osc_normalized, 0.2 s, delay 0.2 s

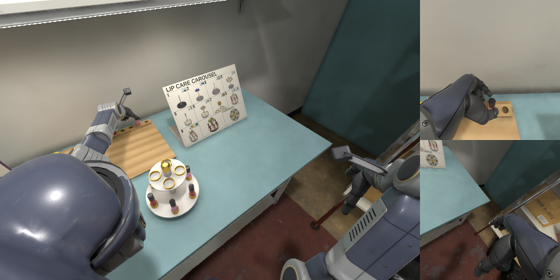R 480 -115 256, 0 0 -100, 100 0 0, 96, tips 15 -12 123, 21 106 124, 4 106 125, -13 107 122, -28 104 102. L 501 786 84, 58 -6 -81, -10 -100 1, 17, tips 15 -24 125, 15 -70 126, 6 -43 74, -10 -41 66, -21 -39 60. Base. Head 34 45. Camera 102 48 663, 58 39 -71, 56 -83 0

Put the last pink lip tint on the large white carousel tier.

[0.000, 0.000, 0.000, 0.000, 0.000, 0.000, -1.00, 0.000, 0.000, 0.000, 0.000, 0.000, 0.000, 0.000, 0.000, 0.000, 0.000, 0.000, 0.000, 0.000, 0.000, 0.000, 0.000, 0.000, 0.000, 0.000, 0.000, 0.000, 0.67, -0.001, -0.007, 0.000, 0.003, 0.014, 0.000, 0.000, 0.000, 0.000, 0.000, 0.000, 0.000, 0.000, 0.000, 0.000, 0.000, 0.000, 0.000, 0.000, 0.000]
